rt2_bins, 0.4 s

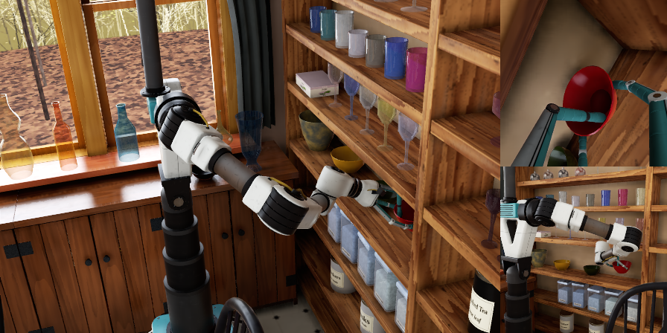R 706 -265 132, 88 -5 -47, -47 2 -88, 97, tips 0 36 174, 56 32 199, -56 31 199. Base. Camera -99 -1701 1097, 18 88 -45, 97 -23 -6

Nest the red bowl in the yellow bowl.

0 113 137 138 128 114 128 135 128 128 128 128 128 128 128 128 128 128 128 128
